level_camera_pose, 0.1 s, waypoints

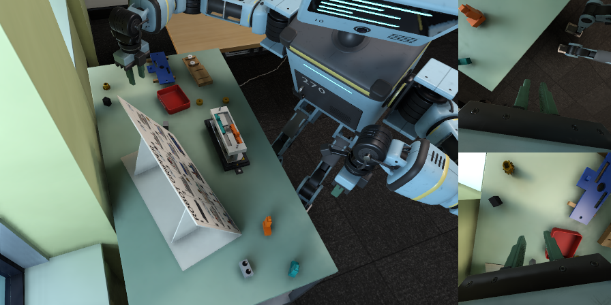R -251 760 840, 1 100 -1, 55 1 83, 36. L 374 745 426, 0 100 0, 64 0 77, 19. Base. Camera 874, 7 81 58, 100 -9 0
R437690460501600499555501583036 L593686357500600500564500577019 B500500500

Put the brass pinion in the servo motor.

R430691463501600499562501578036 L594687356501600501564499576019
